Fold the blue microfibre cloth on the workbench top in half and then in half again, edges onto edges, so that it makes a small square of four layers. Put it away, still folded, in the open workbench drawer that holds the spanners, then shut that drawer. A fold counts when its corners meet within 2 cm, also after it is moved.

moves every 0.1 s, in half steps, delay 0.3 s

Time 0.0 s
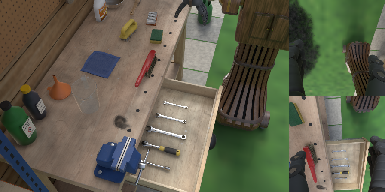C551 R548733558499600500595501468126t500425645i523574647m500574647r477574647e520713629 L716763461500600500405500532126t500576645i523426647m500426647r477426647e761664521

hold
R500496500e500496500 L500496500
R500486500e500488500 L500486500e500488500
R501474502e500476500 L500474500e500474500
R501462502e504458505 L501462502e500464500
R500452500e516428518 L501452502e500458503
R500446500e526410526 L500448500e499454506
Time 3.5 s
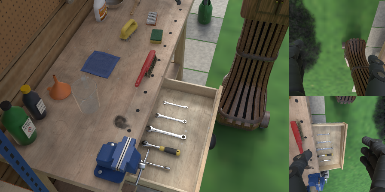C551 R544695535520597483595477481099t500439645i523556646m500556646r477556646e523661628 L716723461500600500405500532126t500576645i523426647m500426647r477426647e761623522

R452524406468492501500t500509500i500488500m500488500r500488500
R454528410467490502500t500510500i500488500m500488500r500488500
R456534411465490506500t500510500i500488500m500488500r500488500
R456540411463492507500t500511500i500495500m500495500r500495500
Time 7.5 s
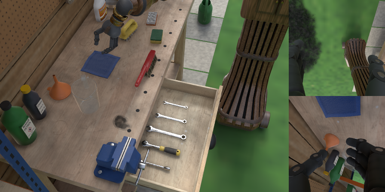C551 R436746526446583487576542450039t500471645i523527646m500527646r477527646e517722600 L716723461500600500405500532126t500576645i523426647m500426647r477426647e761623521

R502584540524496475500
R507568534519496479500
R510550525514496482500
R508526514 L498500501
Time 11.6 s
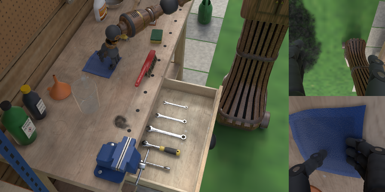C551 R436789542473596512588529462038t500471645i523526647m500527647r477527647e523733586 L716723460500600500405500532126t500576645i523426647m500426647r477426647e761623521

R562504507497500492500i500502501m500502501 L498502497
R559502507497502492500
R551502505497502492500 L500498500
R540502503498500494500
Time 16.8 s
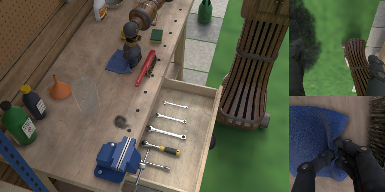C551 R471791540495600502592505462003t500486646i523503646m500507649r477500646e522731609 L717723461500600500405500532126t500576645i523426647m500426647r477426647e761623522

hold
hold
Ri500502500m500494498r500502500
hold
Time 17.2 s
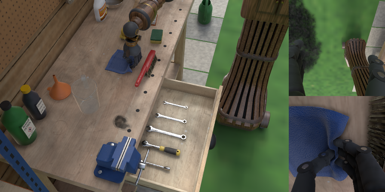C551 R471791540495600502592505462003t500487646i523503646m500508649r477500646e522730609 L716723461500600500405500532126t500576645i523426647m500426647r477426647e760623521

hold
R500502500i500502500m500494498r500502500
L501498504
R500504500m500495499 L501498502
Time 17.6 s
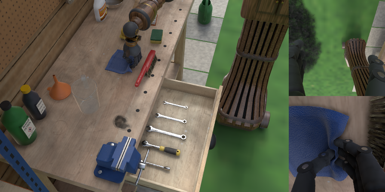C551 R471791540496600502592505462003t500487645i523503646m500508649r477500646e522730609 L716723460500600500405500532126t500576645i523426647m500426647r477426647e760623521

Ri500502500r500502500
hold
hold
R500504500i500502500r500502500
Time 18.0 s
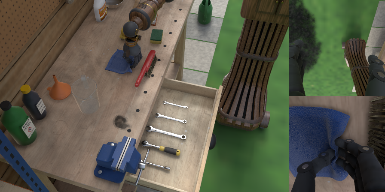C551 R471791540495600502592505462003t500487645i523506646m500508649r477502646e522731609 L716723461500600500405500532126t500576645i523426647m500426647r477426647e761623521

Rm500497499
Ri500502500
Ri500502500r500502500
Ri500502500
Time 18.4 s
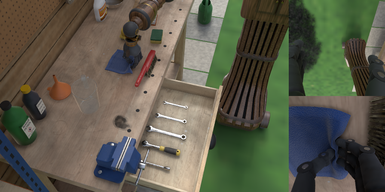C551 R471791540495600502592505462003t500487645i523508646m500508649r477504646e522731609 L716723461500600500405500532126t500576645i523426647m500426647r477426647e761623521

Ri500503501
R498500501499500498500r500502500
R489484505498500497500i500503501m500498500
R480466510495500494500
R471458514495500489500m500497499r500502500 L500498503
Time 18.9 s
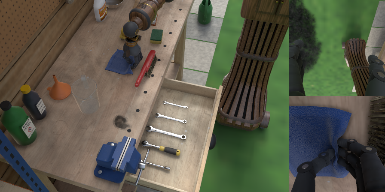C551 R471791540495600502592505462004t500487645i523511646m500508649r477507646e522731609 L716723461500600500405500532126t500576645i523426647m500426647r477426647e761623521

R462464515495500486500r500502500
R454476518495500486500r500502500
R450488519495500486500r500502500
R450502519494500485500r500503501
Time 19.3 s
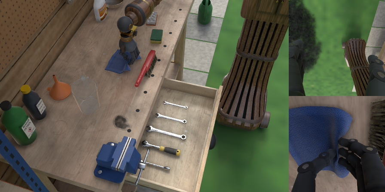C551 R467785541500600500593499462004t500489645i523513647m500510650r477508646e520727609 L716723461500600500405500532126t500576645i523426647m500426647r477426647e761623522

R454514518495500486500
R463516514496500491500
R473514510497498492500
R485508503r500501500
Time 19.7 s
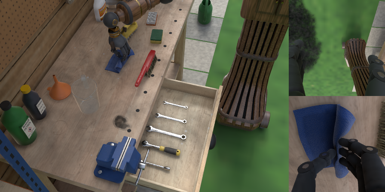C551 R456782546514599494591485462004t500489645i523513647m500511650r477511646e519726600 L716723461500600500405500532126t500576645i523426647m500426647r477426647e760623522

hold
hold
L502498503
hold
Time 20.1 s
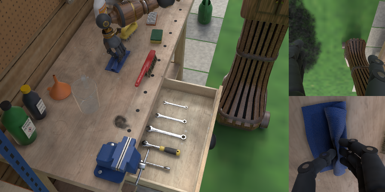C551 R451785548519598492591479464004t500489644i523513647m500511650r477512647e518724587 L716723461500600500405500532126t500576645i523426647m500426647r477426647e761623522

R502500499
R499500496
hold
hold
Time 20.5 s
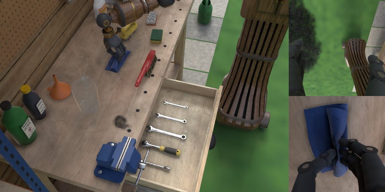C551 R451785549519598492591480463004t500489644i523513647m500511650r477513647e518724588 L716723461500600500405500532126t500576645i523426647m500426647r477426647e761623521

hold
R496498505
R492500506
R494500505 L497500500
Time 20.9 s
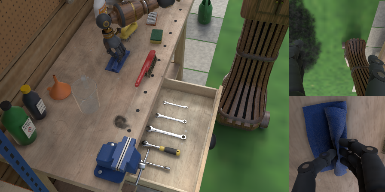C551 R451785548519598493591480463004t500489644i523513647m500511650r477513647e518724587 L716723461500600500405500532126t500576645i523426647m500426647r477426647e761624521

hold
L502500503
R500498503 L502498503
L501498502
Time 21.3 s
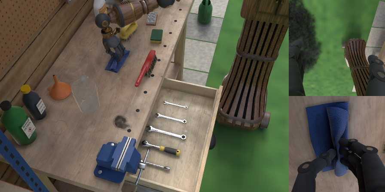C551 R450785548519598493591480463004t500489644i523513647m500511650r477513647e518723585 L716723460500600500405500532126t500576645i523426647m500426647r477426647e761623521

R500500500 L498500497
hold
R498500501
hold
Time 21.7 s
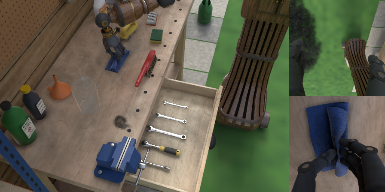C551 R450785549519598492591480463004t500489644i523513647m500511650r477513647e518722585 L717723461500600500405500532126t500576645i523426647m500426647r477426647e761623522

hold
hold
hold
R500500497
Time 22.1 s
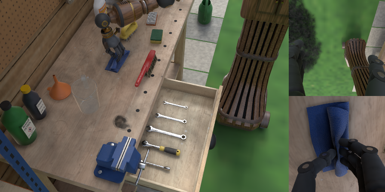C551 R449785549519598493591480463004t500489644i523513647m500511650r477513647e518723585 L716723461500600500405500532126t500576645i523426647m500426647r477426647e760623521

R502500496
R502500499
hold
hold
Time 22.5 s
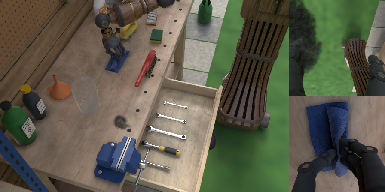C551 R449785548519598493591480463004t500489644i523513647m500511650r477513647e518723585 L716723461500600500405500532126t500576645i523426647m500426647r477426647e761623521

hold
hold
R501498502 L501498502
R502500496
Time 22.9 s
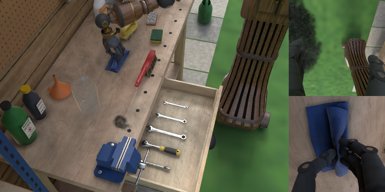C551 R450785549519598493591480463004t500489644i523513647m500511650r477513647e518723585 L716723460500600500405500532126t500576645i523426647m500426647r477426647e761623521

hold
R499500498t500490501i500505500m500508496r500505500
R497498502501500502500t500480501i500512500m500517496r500512500
R498500504502500506500t500477500m500519494
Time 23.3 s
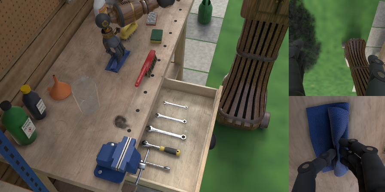C551 R450785549519598493591480463004t500489644i523513647m500511650r477513647e518723585 L716723461500600500405500532126t500576645i523426647m500426647r477426647e761623521

R495502506503500510500t500487500m500512499 L501500502
R491504509504502512500t500496500m500503501r500504500 L500500500
R490502507506502515500t500502500
R487504507508500519500
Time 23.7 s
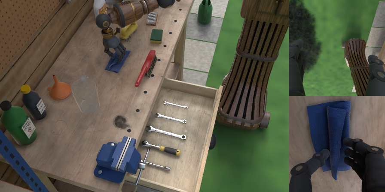C551 R449785549515599494592483463035t500473645i523523647m500525645r477523647e518724586 L716723461500600500405500532126t500576645i523426647m500426647r477426647e761623521

R485506506510500520500
R486506508509500523500m500499500
R487502509509500526500
R483500510507500520500 L498498501
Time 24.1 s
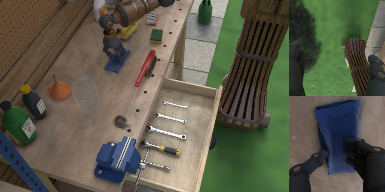C551 R446787550503600499593497462036t500472645i523525647m500526647r477525647e519726592 L716723460500600500405500532126t500576645i523426647m500426647r477426647e760623521

R480500510504500512500
R480502507
R483500507
R492486503
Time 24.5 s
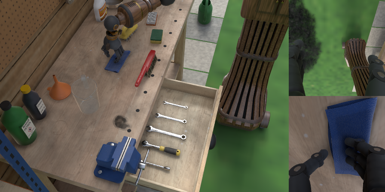C551 R443787551487599505592514463035t500473645i523525647m500526647r477525647e520728598 L716723461500600500405500532126t500576645i523426647m500426647r477426647e760623522

R503466500
R510456497500504500500
R512460496499510498500
R512472499499520498500
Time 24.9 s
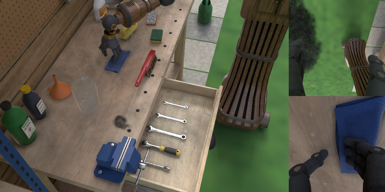C551 R440786553486599505592515463035t500473645i523525647m500525647r477525647e520728596 L716723461500600500405500532126t500576645i523426647m500426647r477426647e760623522

R509488496497530500500 L501498502
R508500494496534498500
R507502493496536498500
R506500495498536497500
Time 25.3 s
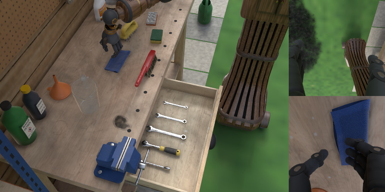C551 R442778553487599506587514453035t500473645i523525647m500525647r477525647e518725600 L716723461500600500405500532126t500576645i523426647m500426647r477426647e761623522

R508500497498536497500
R507498500496538498500
R507498503496538498500 L501500502
R505500504497536500500
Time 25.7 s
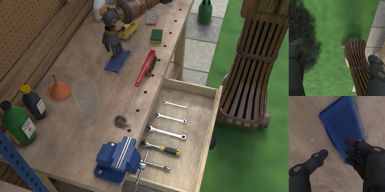C551 R444778551490599507571511431035t500473645i523525647m500525647r477525647e519725598 L716723461500600500405500532126t500576645i523426647m500426647r477426647e761623521

R506500501497536500500 L500500500
R507500500496536498500
R507498500496536498500
R507500500496538498500
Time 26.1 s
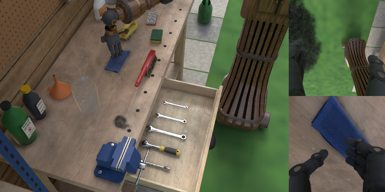C551 R445778551493600506552509415035t500473645i523525647m500525647r477525647e519725598 L716723461500600500405500532126t500576645i523426647m500426647r477426647e761623521

R508500497496538498500
R506500498498536497500
R507498500496536498500
R508498501496536498500
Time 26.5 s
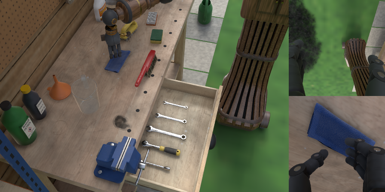C551 R446778551495600505526506404035t500473645i523525647m500525647r477525647e518725598 L716723461500600500405500532126t500576645i523426647m500426647r477426647e761623521

R507498500496536498500 L501498502
R506502501496536498500 L499500498
R506502501499534498500
R504500499499530498500
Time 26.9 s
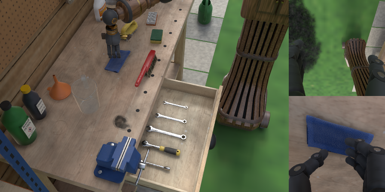C551 R448778550498600503496503400035t500473645i523525647m500525647r477525647e518725599 L716723461500600500405500532126t500576645i523426647m500426647r477426647e761623522

R504498499497524500500
R504498502497518500500
R504498502499514498500 L500498503
R503498498499510498500 L501498502
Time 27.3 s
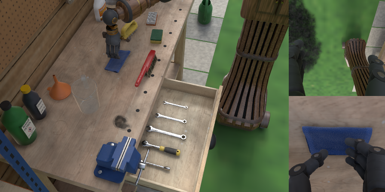C551 R449779550500600501471501404035t500473645i523525647m500525647r477525647e518724600 L716723460500600500405500532126t500576645i523426647m500426647r477426647e760623521

hold
hold
R500500500
hold
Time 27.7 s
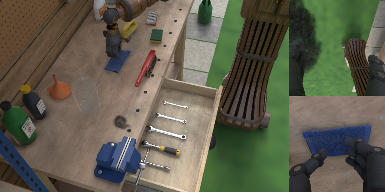C551 R450779550500600500462500407035t500473645i523525647m500525647r477525647e518724601 L716723461500600500405500532126t500576645i523426647m500426647r477426647e761623521

R501498502 L500498503
R502510499500498500500t500496500i500504500m500504500r500504500 L502500499
R503528498500494500500
R503540500498492501500t500497500
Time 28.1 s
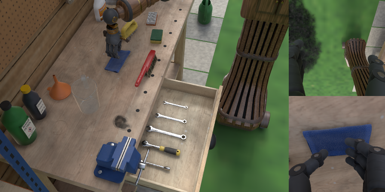C551 R450779550500600500462500407035t500473645i523525647m500525647r477525647e518724602 L716723461500600500405500532126t500576645i523426647m500426647r477426647e761623521

R502538503497494502500
R502536506496498501500
R501532504494500502500
R500524503
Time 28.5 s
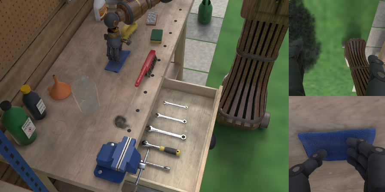C551 R450785550500600499466499406042t500470645i523528647m500529647r477529647e519726601 L716723461500600500405500532126t500576645i523426647m500426647r477426647e761624521

L499500498
R501510502t500499500i500501500
hold
R500508500
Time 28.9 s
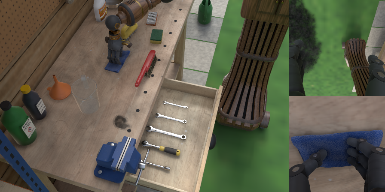C551 R451790550499600496467496406042t500470645i523529647m500529647r477529647e520727603 L716723461500600500405500532126t500576645i523426647m500426647r477426647e761623521

R500508500 L497498500
L498500497
R500508503t500504501i500495500m500495500r500495500
R500508503t500504500
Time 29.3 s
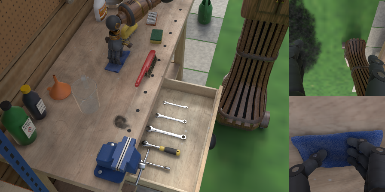C551 R451790550499600496467496406042t500470645i523529647m500529647r477529647e520728603 L716723461500600500405500532126t500576645i523426647m500426647r477426647e760623522

Rt500504500i500494500m500495500r500495500 L497498502
Rt500505500i500494500m500495500r500495500 L497498502
R499508498i500494500m500495500r500495500
R499508496t500505500i500494500m500495500r500495500 L500500500
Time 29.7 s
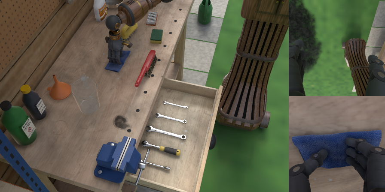C551 R451790550499600497467496406038t500471645i523526647m500527647r477527647e520727604 L716723460500600500405500532126t500576645i523426647m500426647r477426647e760623521

Rt500505500i500494500m500495500r500495500
Ri500494500m500495500r500495500
Rt500504500i500494500m500495500r500495500
R501508504t500504500i500494500m500495500r500495500
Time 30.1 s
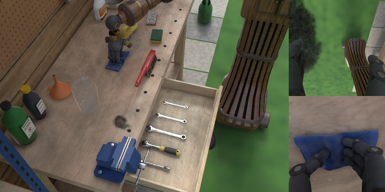C551 R450790550499600497467496406029t500475645i523520647m500521647r477521647e520728603 L716723461500600500405500532126t500576645i523426647m500426647r477426647e761623521

R501508504t500504501i500494500m500495500r500495500 L497498502
R499508498500500500500t500504501i500494500m500495500r500495500 L497498500
R499508496t500504501i500494500m500495500r500495500
Rt500505500i500494499m500495500r500495500
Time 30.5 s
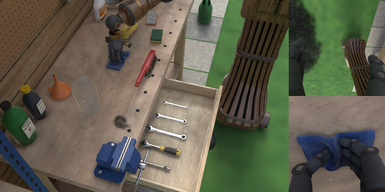C551 R451790551499600496466496406019t500480644i523514647m500516647r477516647e520728604 L716723461500600500405500532126t500576645i523426647m500426647r477426647e761623521

Rt500506500i500493499m500495500r500495500
Rt500506500m500495500r500494500
Rt500501500i500494500m500494500r500494500
Ri500494499m500494499r500494499
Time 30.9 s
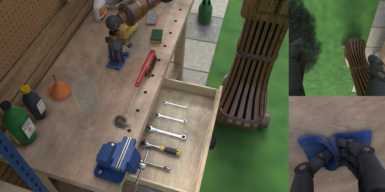C551 R451790550498600496466496406011t500483645i523508647m500511647r477511647e520728604 L716723461500600500405500532126t500576645i523426647m500426647r477426647e761623521

R500510503i500495499m500493499r500494499
Rt500501499i500496499m500493499r500494499
Rm500498499
Rt500506498m500497498r500499499
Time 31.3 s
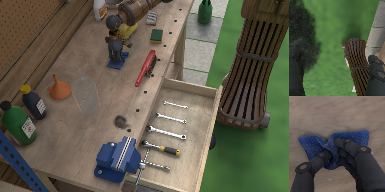C551 R450790550498600496467496406008t500483646i523504647m500508648r477506647e520728603 L716723461500600500405500532126t500576645i523426647m500426647r477426647e761623521

Rt500510497i500497499m500496498r500498499
R501510502i500496498m500495498 L498498501
R500510503r500497499 L496500498
hold
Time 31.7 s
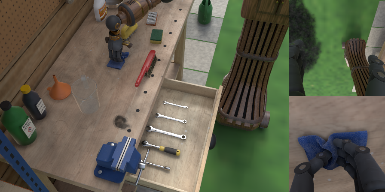C551 R451790550498600496467496406007t500483645i523502647m500507647r477504647e520727603 L717723461500600500405500532126t500576645i523426647m500426647r477426647e761623522

hold
hold
hold
R500488503503502498500i500497499
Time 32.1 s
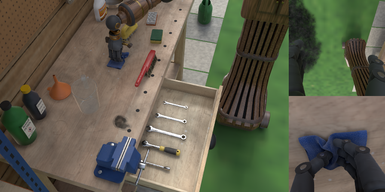C551 R451790550498600496466496406006t500484645i523501646m500508647r477504647e520727604 L717723461500600500405500532126t500576645i523426647m500426647r477426647e760623522

R501466504505504496500
R500452507506500498500 L498498501
R503446518509492499500
R507448527510484497500 L504500499
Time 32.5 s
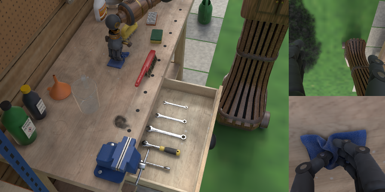C551 R451788551499600498465498406006t500484645i523501646m500508648r477503646e520727604 L716723461500600500405500532126t500576645i523426647m500426647r477426647e760623521

R507456534508480497500
R507466530508480497500
R503476518506484498500
R497494490503490498500t500507497
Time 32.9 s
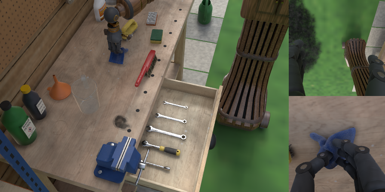C551 R451777555501600504472504404006t500485645i523501646m500508648r477502646e518722606 L716723461500600500405500532126t500576645i523426647m500426647r477426647e761623521

R493508466
R492520449500500500500
R491526447
R494530450498500501500
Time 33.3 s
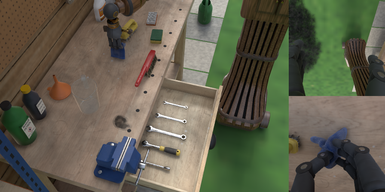C551 R452774556502600507482508402005t500485645i523501646m500508648r477502646e517719607 L716723461500600500405500532126t500576645i523426647m500426647r477426647e761623522

R493532453497500502500
R493532456494500502500
R495532459494500502500
R495530462494500502500
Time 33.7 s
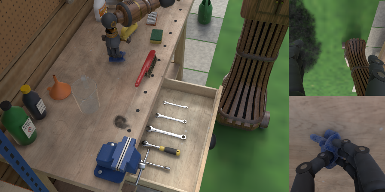C551 R450780545502600506482507402005t500486645i523501646m500508648r477502646e519727592 L716723461500600500405500532126t500576645i523426647m500426647r477426647e761623522

R494526465492500503500
R494518467
R494512472
R497506482
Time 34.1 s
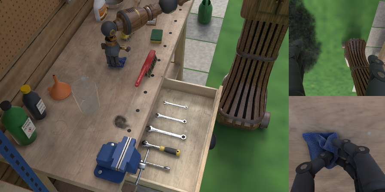C551 R448787537501600502482502402005t500486645i523501646m500508648r477502646e521728580 L716723461500600500405500532126t500576645i523426647m500426647r477426647e761623522

hold
hold
hold
hold
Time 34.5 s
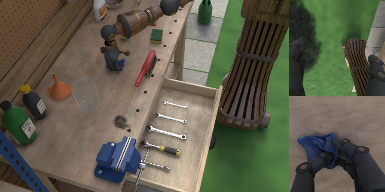C551 R447788532500600500482500402005t500486645i523500646m500508648r477502646e522726573 L716723461500600500405500532126t500576645i523426647m500426647r477426647e761623521

R501482504
R500460510
R501446522
R504442526
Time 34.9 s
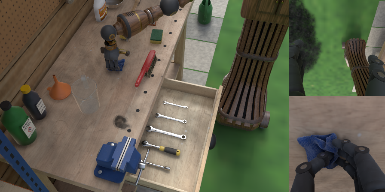C551 R447788532500600500482500402005t500486645i523500646m500508648r477502646e522726573 L716723461500600500405500532126t500576645i523426647m500426647r477426647e761623521

R506450528
R505462524
R503480515
R502492506 L501498502
